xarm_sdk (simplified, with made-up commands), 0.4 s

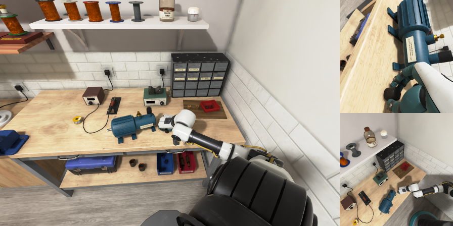R 432 -440 845, 20 -38 -90, 89 46 0, 21, tips 15 30 124, 24 66 125, 6 64 125, -10 40 63, -21 39 56. Base. Head -46 42. Camera 63 -65 1465, 50 -53 -68, -72 -70 2
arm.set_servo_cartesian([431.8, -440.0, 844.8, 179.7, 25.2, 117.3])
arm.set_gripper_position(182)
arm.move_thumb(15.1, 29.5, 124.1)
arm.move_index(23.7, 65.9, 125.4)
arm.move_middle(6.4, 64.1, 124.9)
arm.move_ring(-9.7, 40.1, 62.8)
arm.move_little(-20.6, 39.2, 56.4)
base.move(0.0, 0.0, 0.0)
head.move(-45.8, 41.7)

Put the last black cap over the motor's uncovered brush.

arm.set_servo_cartesian([432.1, -440.4, 865.6, 179.7, 25.2, 117.3])
arm.set_gripper_position(51)
arm.move_thumb(16.1, 42.9, 120.2)
arm.move_index(22.6, 60.0, 123.3)
arm.move_middle(6.3, 57.1, 123.0)
arm.move_ring(-9.7, 40.0, 58.7)
arm.move_little(-20.6, 39.2, 53.4)
